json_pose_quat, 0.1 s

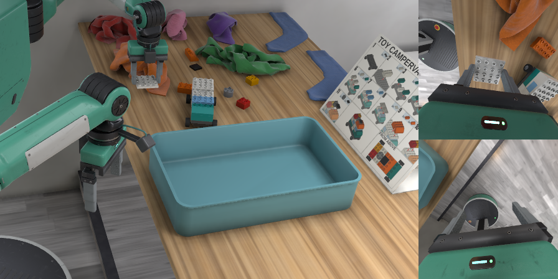R 505 -204 227, 0 0 -100, 0 -100 0, 110. L 351 452 90, 0 -1 -100, 86 52 -1, 63. Base. Camera 891 -1080 1025, -17 80 -57, 96 27 10
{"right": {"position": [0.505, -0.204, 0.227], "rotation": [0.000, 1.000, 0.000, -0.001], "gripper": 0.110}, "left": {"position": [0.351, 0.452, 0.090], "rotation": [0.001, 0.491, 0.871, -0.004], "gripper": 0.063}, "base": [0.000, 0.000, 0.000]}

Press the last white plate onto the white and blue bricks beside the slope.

{"right": {"position": [0.506, -0.204, 0.226], "rotation": [0.001, 1.000, 0.000, -0.002]}, "left": {"position": [0.412, 0.450, 0.107], "rotation": [0.000, 0.528, 0.849, -0.005], "gripper": 0.053}}
